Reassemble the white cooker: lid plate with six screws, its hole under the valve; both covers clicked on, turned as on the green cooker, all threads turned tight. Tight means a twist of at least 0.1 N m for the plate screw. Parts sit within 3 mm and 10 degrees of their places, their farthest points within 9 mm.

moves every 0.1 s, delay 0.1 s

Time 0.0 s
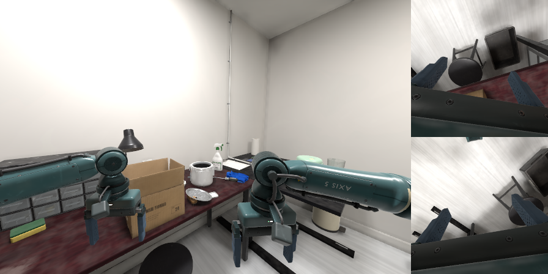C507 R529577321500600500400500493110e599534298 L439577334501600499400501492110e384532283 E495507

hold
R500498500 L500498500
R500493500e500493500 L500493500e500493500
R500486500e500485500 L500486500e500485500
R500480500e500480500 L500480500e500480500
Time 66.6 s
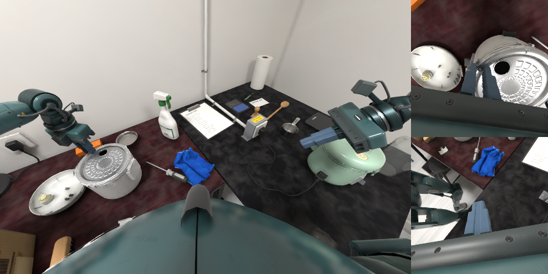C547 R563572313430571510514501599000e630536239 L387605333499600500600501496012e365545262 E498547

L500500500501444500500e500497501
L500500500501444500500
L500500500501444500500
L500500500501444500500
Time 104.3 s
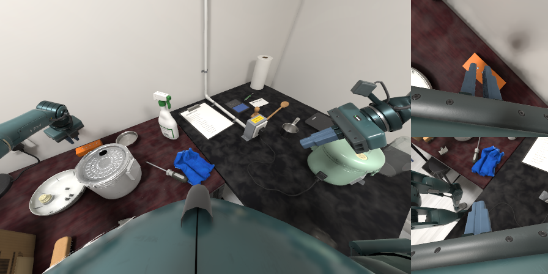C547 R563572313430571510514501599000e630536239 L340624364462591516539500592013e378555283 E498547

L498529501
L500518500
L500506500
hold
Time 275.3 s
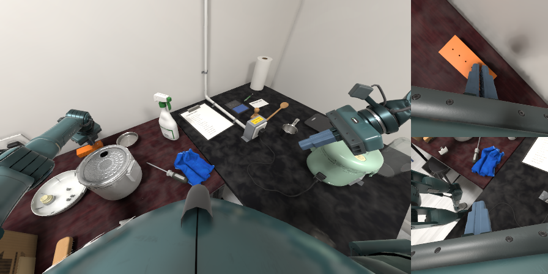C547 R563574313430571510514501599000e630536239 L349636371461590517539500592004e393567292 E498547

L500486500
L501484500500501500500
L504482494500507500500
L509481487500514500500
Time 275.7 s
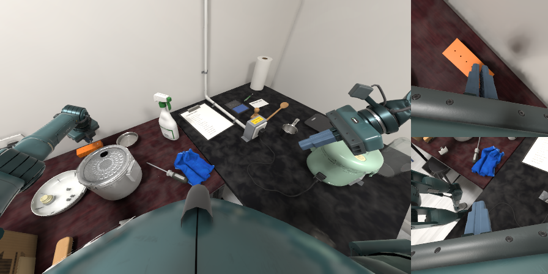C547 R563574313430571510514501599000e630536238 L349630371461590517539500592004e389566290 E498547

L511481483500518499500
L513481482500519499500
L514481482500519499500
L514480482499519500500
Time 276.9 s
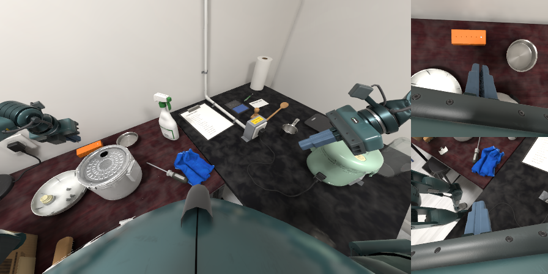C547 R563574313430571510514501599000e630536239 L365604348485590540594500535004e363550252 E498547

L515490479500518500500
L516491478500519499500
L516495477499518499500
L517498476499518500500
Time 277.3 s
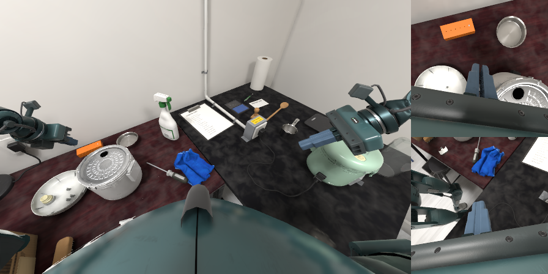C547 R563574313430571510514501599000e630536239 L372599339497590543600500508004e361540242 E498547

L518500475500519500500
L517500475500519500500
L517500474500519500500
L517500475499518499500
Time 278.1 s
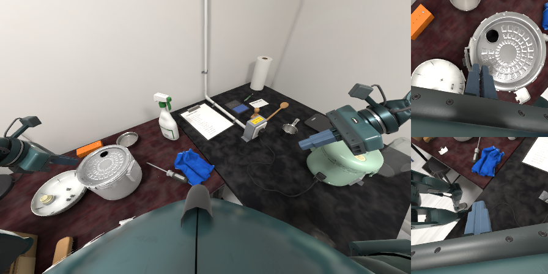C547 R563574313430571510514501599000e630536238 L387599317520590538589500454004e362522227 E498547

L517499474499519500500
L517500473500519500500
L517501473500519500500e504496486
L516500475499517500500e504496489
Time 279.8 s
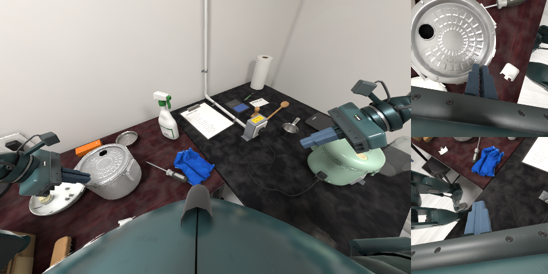C547 R563572313430571510514501599000e630536239 L405600303534590526560500420004e363521224 E498547

hold
hold
hold
L500502500
L500504500499500500500
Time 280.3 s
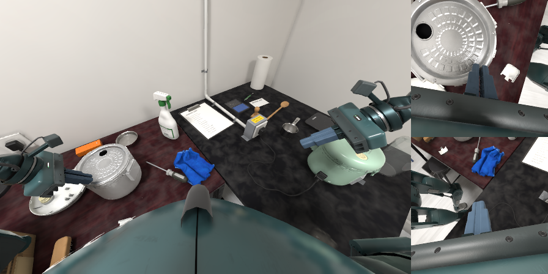C547 R563572313430571510514501599000e630536239 L405602303534590526560500420004e363521225 E498547

L500505500
L500504500
L500500500
hold
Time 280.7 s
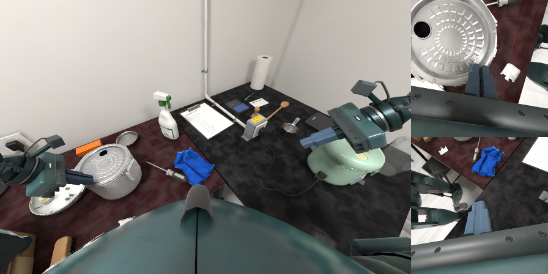C547 R563572313430571510514501599000e630536239 L405603303534591525560500420004e363522226 E498547

hold
hold
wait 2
L501500500500508499490
L501500500500516499500
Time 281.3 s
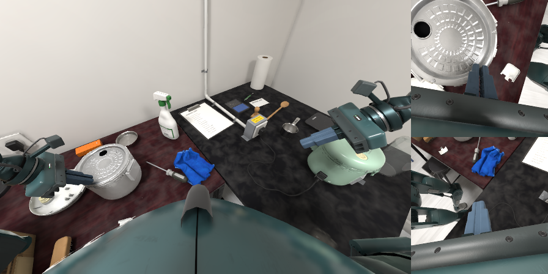C547 R563572313430571510514501599000e630536239 L405603303535591525559499420004e363522226 E498547

L501500499500518500500
L501500499501518500500
L501500499501519500500
L500500499500519500500
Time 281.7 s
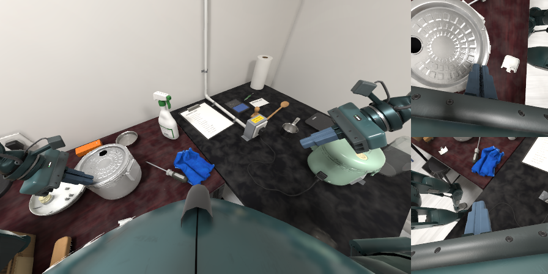C547 R563572313430571510514501599000e630536239 L406603303541590515536499407004e362525228 E498547

L500500499500518500500
L500500499500518500500
L499501499500518501500
L499502498500517501500
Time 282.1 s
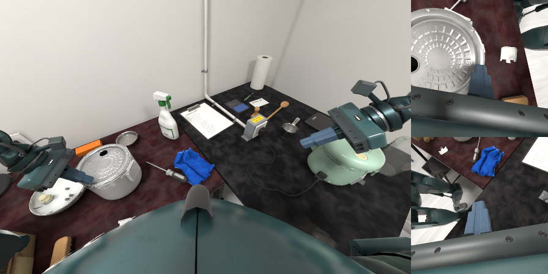C547 R563572313430571510514501599000e630536239 L406602302543590503508500400000e361530232 E498547

hold
hold
L500500500500500500500
hold
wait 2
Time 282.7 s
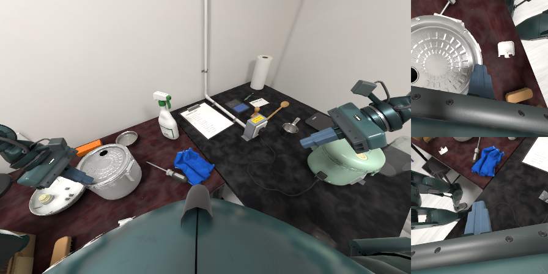C547 R563572313430571510514501599000e630536239 L406602302543590498496500400000e361532234 E498547

hold
L500500500500500500512
hold
hold
hold
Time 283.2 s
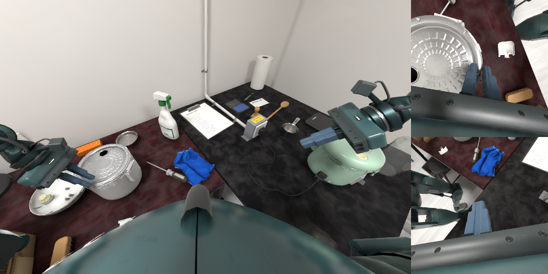C547 R563572313430571510514501599000e630536239 L406602302543590498496500400012e361532234 E498547

hold
L499500500500500503500
L498500500500500507500
L498500500500500511500
L498501500501500515500
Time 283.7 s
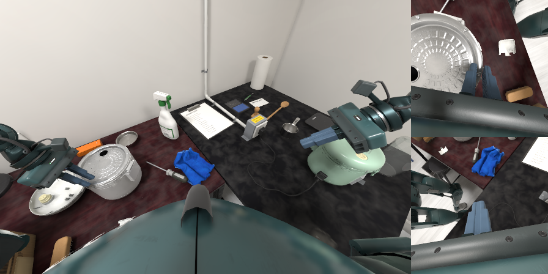C547 R563572313430571510514501599000e630536239 L406602302539592498496500400012e361532234 E498547

L498501501501500516500
L497502501500499516500
L497502501500499517500
L497501500501499517500
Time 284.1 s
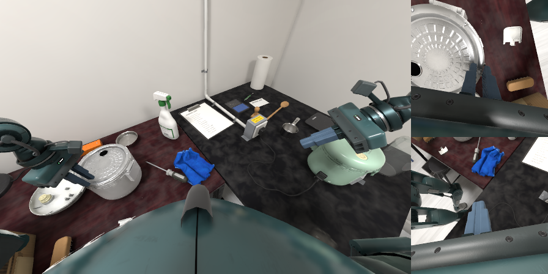C547 R563572313430571510514501599000e630536239 L405603302517599499496500400012e360536237 E498547

L498500500500483511500
L499500500500462504500
L500501500500452500500
L500501500500449499500
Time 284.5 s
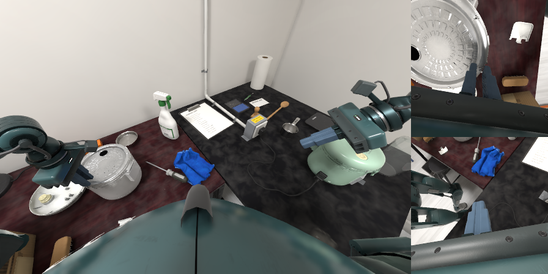C547 R563572313430571510514501599000e630536239 L404603302500600500523500403012e360540241 E498547

L500500500501448500500
L500500500501449500500
L500501500500449500500
L500501500500449499500
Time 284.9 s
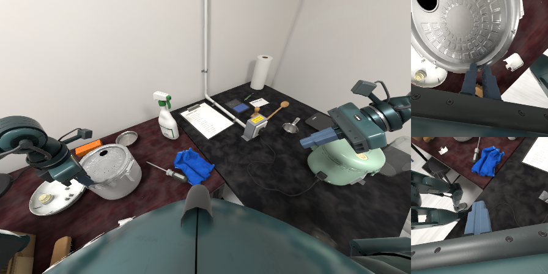C547 R563572313430571510514501599000e630536239 L404604302500600500584500446012e360540241 E498547

L500500500501450500500
L500500500501449500500
L500501500501448500500
L500501500500449500500
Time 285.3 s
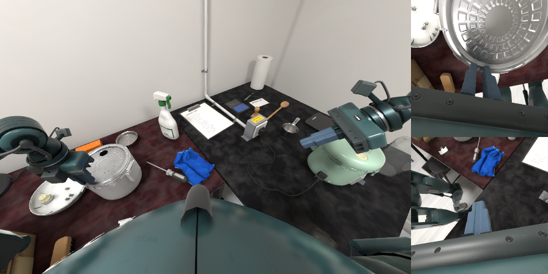C547 R563572313430571510514501599000e630536239 L404604302500600500598500519012e360540241 E498547

L500500500500449499500
L500500500501449499500
L500500500501448500500
L500501500500449500500
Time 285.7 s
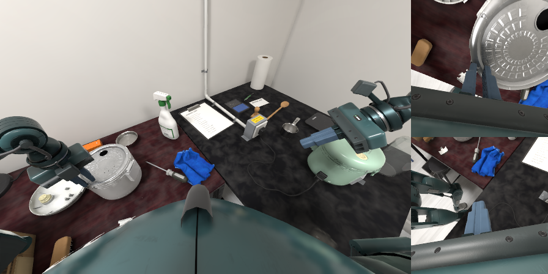C547 R563572313430571510514501599000e630536239 L404604302500600500557499582012e360540241 E498547

L500501500500449500500
L500500500500449500500
L500500500501449500500
L500500500501450500500
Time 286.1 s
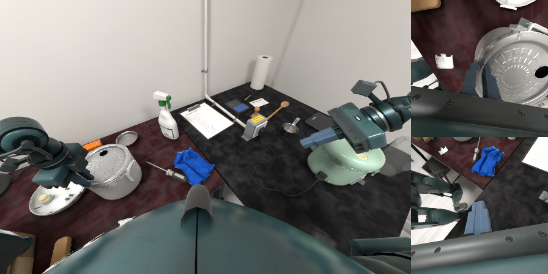C547 R563572313430571510514501599000e630536239 L404604302500600500484500599012e361540241 E498547

L500500500500466499500
L500500500500486499500
L500501500500497500500
hold
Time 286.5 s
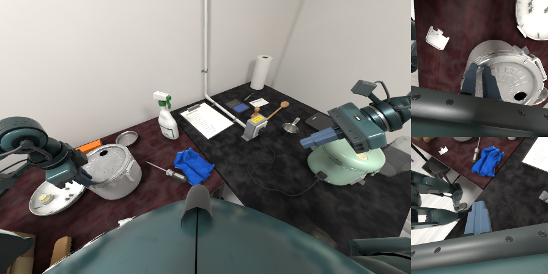C547 R563572313430571510514501599000e630536239 L404604302500600500439500579012e361540241 E498547

hold
hold
L500502499
L500503499
L500503499
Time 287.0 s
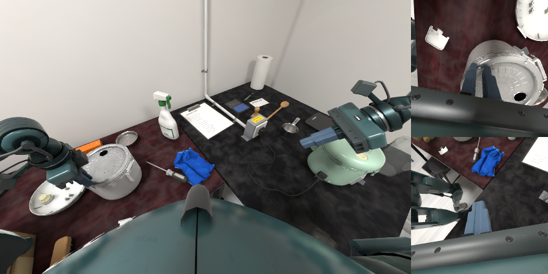C547 R563572313430571510514501599000e630536239 L404605302500600500439500579012e361540241 E498547

L500503500
L500503500
L500500500
hold
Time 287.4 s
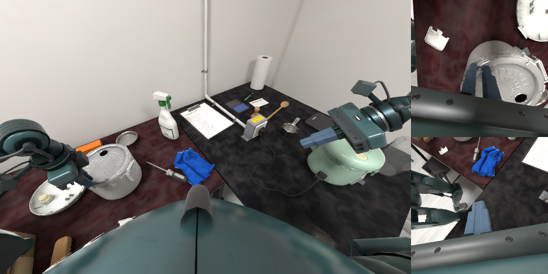C547 R563572313430571510514501599000e630536239 L404605302500600500439500579012e360540241 E498547

hold
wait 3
L500500500500500500497
hold
L500500500500500500497
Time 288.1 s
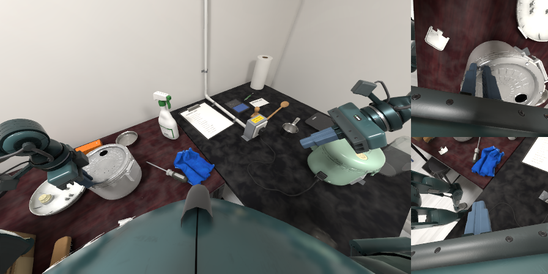C547 R563572313430571510514501599000e630536239 L404605302500600500439500579008e361540241 E498547

hold
L500500500
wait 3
L500498500
L500496500
L500494500
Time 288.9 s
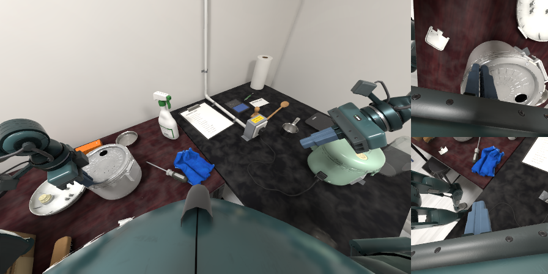C547 R563572313430571510514501599000e630536239 L404605302500600500439500579004e361540241 E498547

L500491500
L500488499
L500489500
L501492501
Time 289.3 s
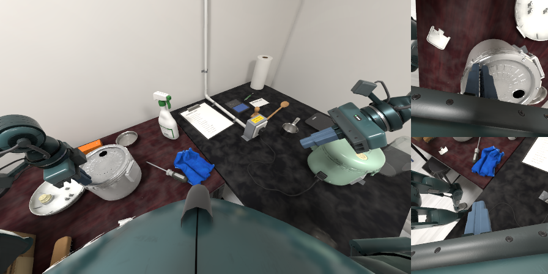C547 R563572313430571510514501599000e630536239 L404602302500600500439500579004e360539241 E498547

L502493501
L503494502
L504495504
hold
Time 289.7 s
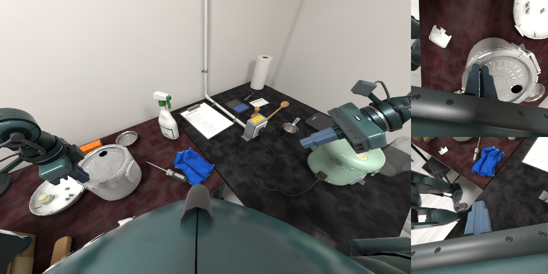C547 R563572313430571510514501599000e630536239 L404599302500600500439500579004e361540241 E498547

L501499501
hold
hold
L497507496
L494512492
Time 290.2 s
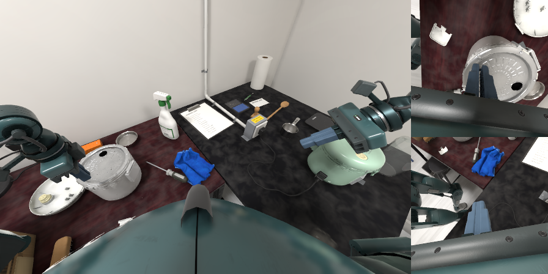C547 R563572313430571510514501599000e630536239 L405598303500600500439500579004e361541243 E498547

L495511493
L498509497
hold
L500502500
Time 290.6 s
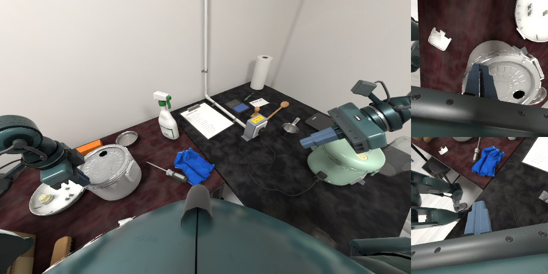C547 R563572313430571510514501599000e630536239 L403603301500600500439500579004e360538240 E498547

hold
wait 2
L500501500
L500503499
L500505499
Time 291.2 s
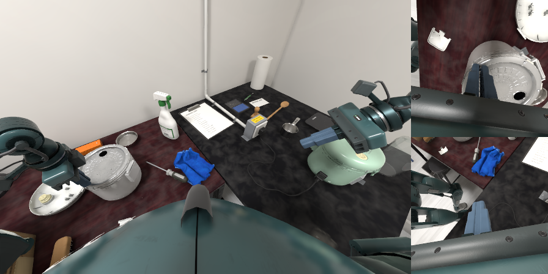C547 R563572313430571510514501599000e630536239 L403603301500600500439500579004e360538240 E498547

L500504500
L500502501
hold
hold
L500500500500500500508
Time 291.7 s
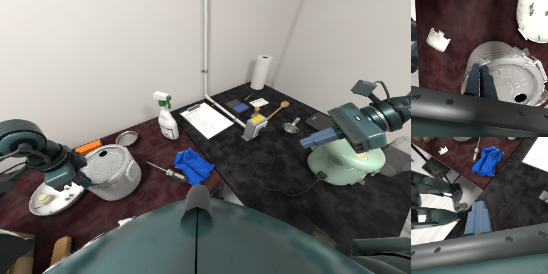C547 R563572313430571510514501599000e630536239 L403605301500600500439500579004e360539240 E498547

hold
hold
hold
hold
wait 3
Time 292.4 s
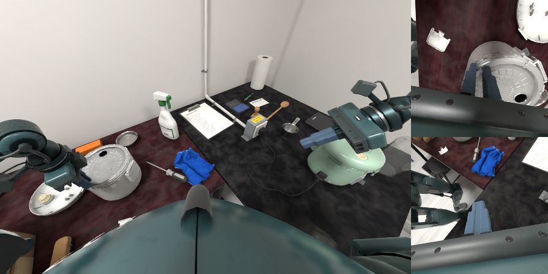C547 R563572313430571510514501599000e630536239 L403605301500600500439500579012e360539240 E498547

L500499500
hold
L499498500
hold
hold
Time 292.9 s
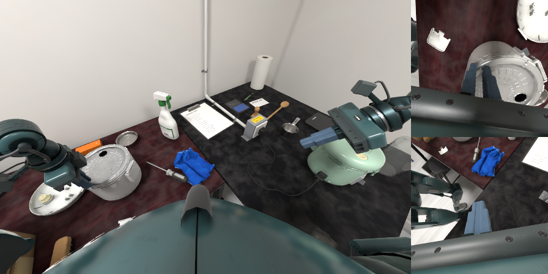C547 R563572313430571510514501599000e630536239 L403604301500600500439500579012e360538240 E498547

hold
L501500500500505500500
L502500499500510500500
L502500499500511500500
